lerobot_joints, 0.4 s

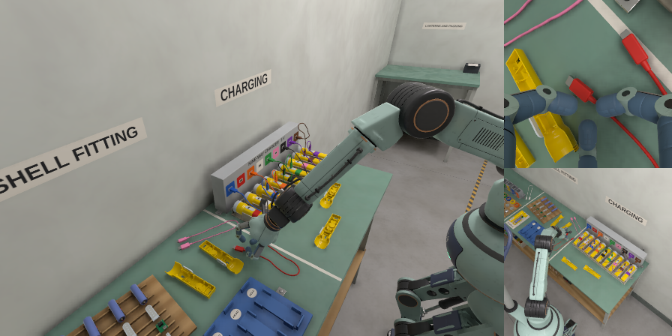R joints -29 52 79 -60 19 -102, 635 307 30, 56 4 -83, -83 -6 -56, 20, tips 0 -19 133, 14 9 132, -15 9 133. Torso joints 268. Base. Camera 338 801 679, 40 -74 -53, -89 -45 -4
{"j1.pos": -29.2, "j2.pos": 52.2, "j3.pos": 78.7, "j4.pos": -60.5, "j5.pos": 19.4, "j6.pos": -102.2, "grip.pos": 14, "thumb_x.pos": 0.0, "thumb_y.pos": -19.3, "thumb_z.pos": 132.6, "index_x.pos": 14.4, "index_y.pos": 8.7, "index_z.pos": 132.5, "middle_x.pos": -15.3, "middle_y.pos": 8.5, "middle_z.pos": 132.8, "t1.pos": 268.1, "forward.pos": 0.0, "left.pos": 0.0, "turn_left.pos": 0.0}

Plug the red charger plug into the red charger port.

{"j1.pos": -29.0, "j2.pos": 53.5, "j3.pos": 77.0, "j4.pos": -59.1, "j5.pos": 19.0, "j6.pos": -104.5, "grip.pos": 5, "thumb_x.pos": 0.0, "thumb_y.pos": -13.8, "thumb_z.pos": 129.5, "index_x.pos": 6.8, "index_y.pos": 4.3, "index_z.pos": 128.0, "middle_x.pos": -7.0, "middle_y.pos": 4.0, "middle_z.pos": 128.0, "t1.pos": 268.0, "forward.pos": 0.0, "left.pos": -0.1, "turn_left.pos": 0.0}
